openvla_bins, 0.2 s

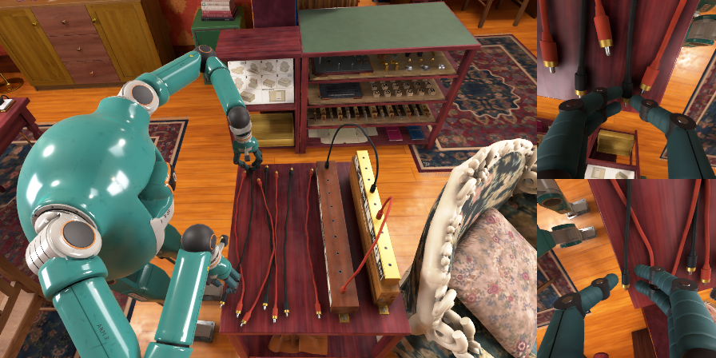R -123 288 860, 12 66 74, 96 12 -26, 20, tips 0 -19 146, 12 18 147, -12 18 147. L -70 -49 1191, 10 63 77, -99 15 1, 10, tips 0 13 144, 12 -13 146, -12 -14 146. Base. Camera 888, -6 -65 -76

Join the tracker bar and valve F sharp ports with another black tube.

128 128 128 128 128 128 42 128 128 128 128 128 128 128 128 128 133 130 130 128 128 128 29 128 130 129 128 126 128 128 127 128 128 128 128
